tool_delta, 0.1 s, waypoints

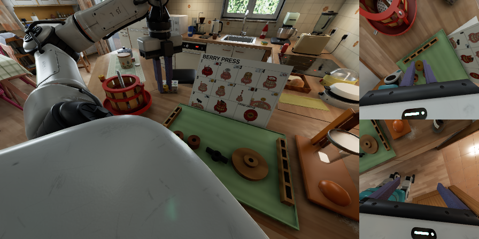R 369 124 -181, 0 100 0, 53 0 -85, 128. L -57 242 431, 0 100 0, 81 0 58, 27. Base. Head 58 44. Camera 471, 0 69 72, 100 0 0

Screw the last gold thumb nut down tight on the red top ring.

R500500500 L530495501500500487489 B500500500 E499500
